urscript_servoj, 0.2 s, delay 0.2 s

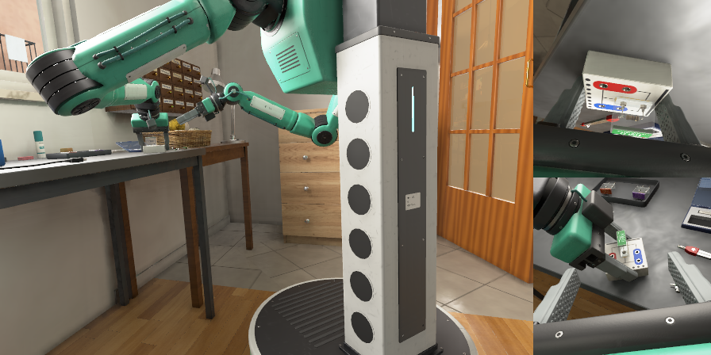R joints 41 -5 -60 94 -141 51 -4, 528 298 867, 23 88 -42, 97 -25 0, 92. L joints 0 61 -7 121 52 -66 17, 554 391 780, 52 -14 -84, 26 97 1, 70. Torso joints 548. Camera -562 540 806, 88 -46 -15, -47 -88 -5
servoj([0.7116, -0.0949, -1.0501, 1.6484, -2.4643, 0.8986, -0.0764]) # right
rq_move(41) # right
servoj([-0.0019, 1.0625, -0.1210, 2.1121, 0.9010, -1.1498, 0.2898]) # left
rq_move(94) # left
set_torso([0.548])

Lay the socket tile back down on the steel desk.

servoj([-0.0142, 1.0852, -0.0970, 2.1172, 0.9347, -1.1405, 0.2711]) # left
rq_move(117) # left
